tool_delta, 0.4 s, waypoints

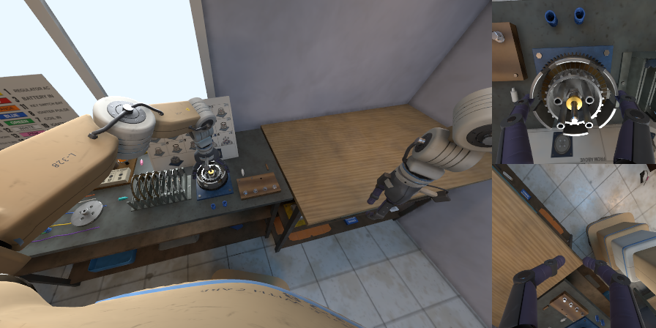R 367 449 218, 0 100 0, -51 0 -86, 27, tips 0 -22 146, 0 22 146. L -151 568 433, 0 100 0, -97 0 -23, 126, tips 0 74 146, 0 -73 147. Base. Head 8 49. Camera 1441, 0 76 65, 100 0 0

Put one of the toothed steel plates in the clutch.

R500500500500500500501t500501500i500500500 L501501431i500499500 B500500500 E499500
